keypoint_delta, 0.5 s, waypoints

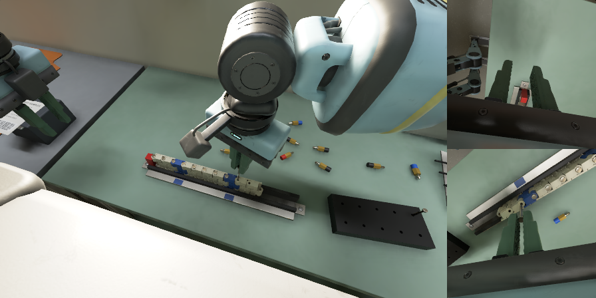R 31 309 186, -1 100 0, -80 -1 60, 7. L -326 276 258, 0 100 0, 30 0 95, 26. Base. Head 17 54. Camera 432, 0 81 58, 100 0 0

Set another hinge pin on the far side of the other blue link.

R500514502494501504506501496 L500500500 E500499
